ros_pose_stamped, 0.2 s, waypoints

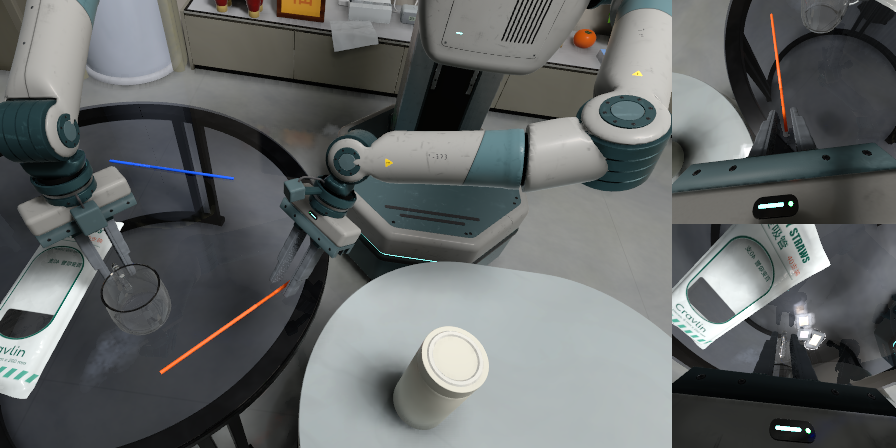R 598 -580 52, 12 12 -99, -74 67 0, 23. L 555 -319 16, 37 -33 -86, -66 -75 1, 26. Camera 934 -247 675, -62 0 -78, -11 99 9
right_pose: {position: {x: 0.5980, y: -0.5799, z: 0.0523}, orientation: {x: -0.406, y: 0.910, z: 0.033, w: 0.079}}
right_gripper: {position: 0.0226}
left_pose: {position: {x: 0.5552, y: -0.3187, z: 0.0165}, orientation: {x: 0.904, y: -0.339, z: 0.242, w: 0.094}}
left_gripper: {position: 0.0256}

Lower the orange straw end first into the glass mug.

right_pose: {position: {x: 0.5980, y: -0.5800, z: 0.0524}, orientation: {x: -0.406, y: 0.910, z: 0.033, w: 0.079}}
left_pose: {position: {x: 0.5557, y: -0.3188, z: 0.0162}, orientation: {x: 0.904, y: -0.339, z: 0.241, w: 0.094}}
left_gripper: {position: 0.0113}
